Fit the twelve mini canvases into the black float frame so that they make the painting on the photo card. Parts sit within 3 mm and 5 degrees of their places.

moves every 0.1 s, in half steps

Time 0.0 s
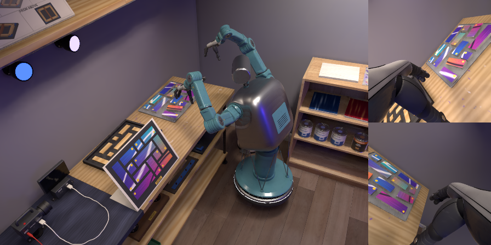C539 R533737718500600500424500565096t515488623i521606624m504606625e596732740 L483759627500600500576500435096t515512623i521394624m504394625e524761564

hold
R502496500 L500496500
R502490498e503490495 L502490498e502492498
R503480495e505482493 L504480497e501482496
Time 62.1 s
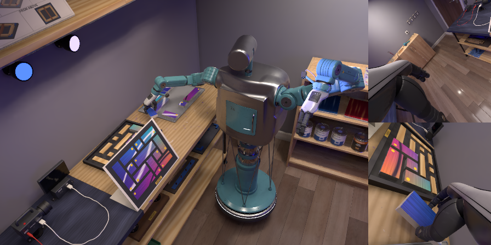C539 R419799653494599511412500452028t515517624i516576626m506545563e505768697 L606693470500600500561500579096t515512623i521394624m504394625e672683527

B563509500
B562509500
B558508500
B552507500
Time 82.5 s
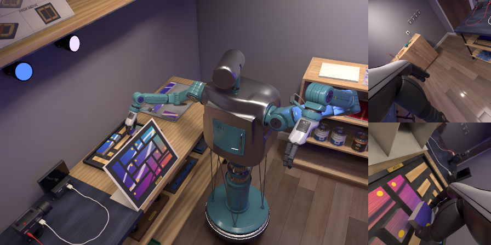C539 R391799604479597511453500412029t515516625i515576625m506545563e471773649 L585693434500600500561500579096t515512623i521394624m504394625e649683488

R402502397500498500500
R403502399
R411506407
R420514420
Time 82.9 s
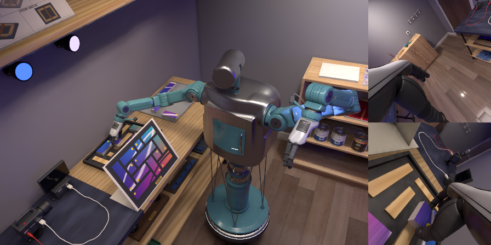C539 R371799583480597512454501411029t515516625i515576625m506545563e450764636 L585693434500600500561500579096t515512623i521394624m504394625e649683488

R440526442
R461538462
R483542479499498503500
R494534491
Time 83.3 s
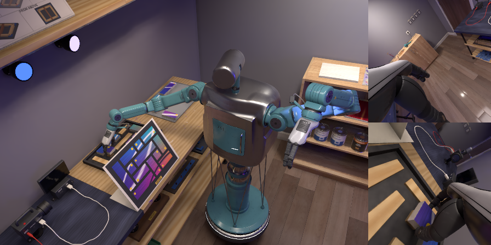C539 R362806574479597511454501411029t515516625i515576625m506545563e443764624 L585693434500600500561500579096t515512623i521394624m504394625e649683488

R500518500
hold
R500502500
hold
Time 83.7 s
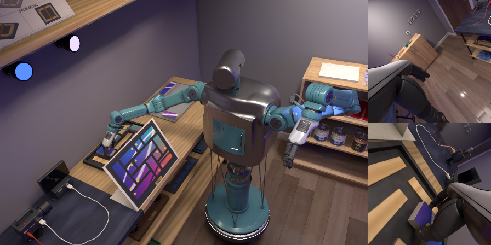C539 R362808574479597511454500411029t515516625i515576625m506545563e444765624 L585693434500600500561500579096t515512623i521394624m504394625e649683488

hold
R500502500
R500506500500502500500
R498510501
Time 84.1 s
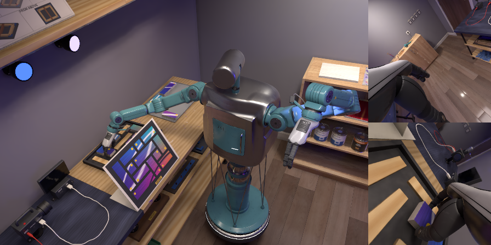C539 R362809574479597511454500411029t515516625i515576625m506545563e444765624 L585693434500600500561500579096t515512623i521394624m504394625e649683488

R499512503
R498512501
R500512500
R500512500
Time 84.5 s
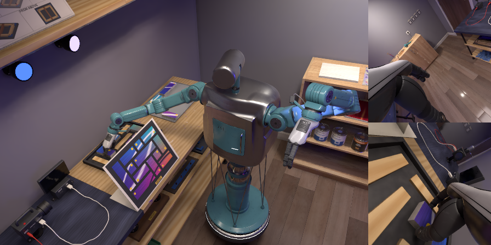C539 R362812574479597511453500412029t515516625i515576625m506545563e444766623 L585693434500600500561500579096t515512623i521394624m504394625e649683488

R500512500
R500508500
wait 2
R500504500t500511498i501489498
Rt500503500i500497500
Rt500499500i500501500
Rt500499500i500501500
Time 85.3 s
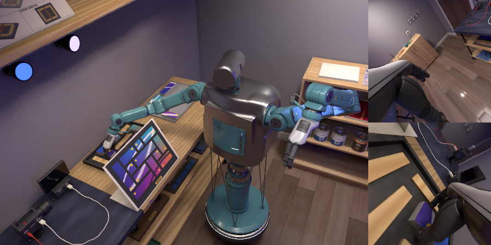C539 R362813574479597511453500412031t515515625i515577625m506545563e444766623 L585693434500600500561500579096t515512623i521394624m504394625e649683488

Rt500498500i500502500
Ri500502500
R500496500
R500478500m500500501
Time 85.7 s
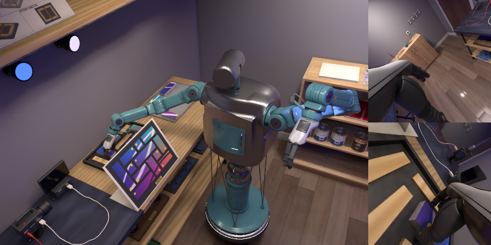C539 R362813574479597511453500412034t515513625i515579625m506545563e444766623 L585693434500600500561500579096t515512623i521394624m504394625e649683488

R503462507499502498500m500499505
R514458529499510498500t500501500m500500506
R530462553499520496500t500498500i500504500m500500506e526492559
R544474577499530496500t500496500i500505500m500500506e547504574
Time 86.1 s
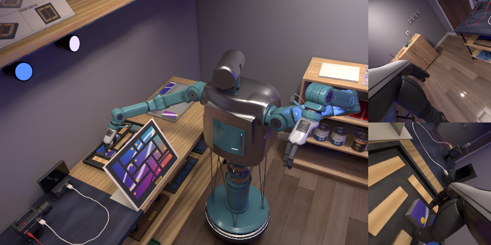C539 R365805579481597512447500415034t515513625i515580625m506544569e446764630 L585693434500600500561500579096t515512623i521394624m504394625e649683488

R556486596496538495500m500499505e565518575
R564494610496542495500e582532569
R566498620496546495500m500500502
R568500626495546493500m500500501
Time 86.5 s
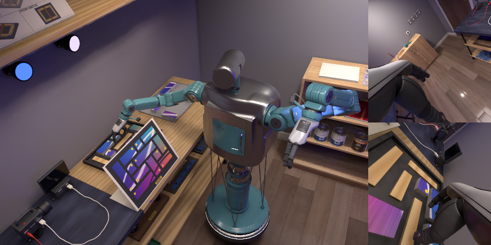C539 R378803601487598513425499434039t515509625i515584625m506544574e462770645 L585693434500600500561500579096t515512623i521394624m504394625e649683488

R570502625495546493500
R570502625496548495500
R569502623496548495500
R571502622494548496500
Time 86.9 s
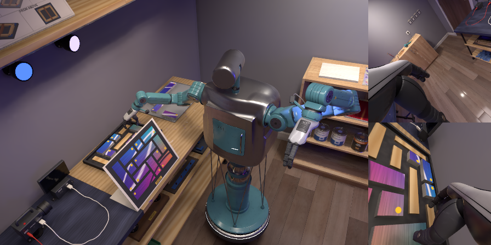C539 R392802628495599512407500463040t515509625i515584625m506544574e482776652 L585693434500600500561500579096t515512623i521394624m504394625e649683488

R571504622494546496500
R572504624494546496500
R570502625495548498500
R571502622495548498500
